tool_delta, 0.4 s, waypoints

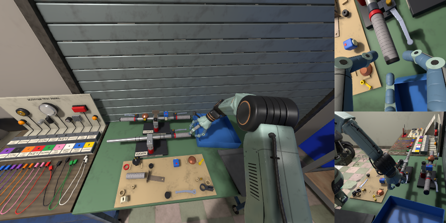R 174 600 499, -58 81 -6, 60 47 64, 51, tips 0 -34 146, 29 17 146, -29 17 146. Base. Camera 740, 0 64 77, 100 0 0

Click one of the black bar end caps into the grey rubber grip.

R508487501469472471499t500500500i500500500m500500500 B500500500
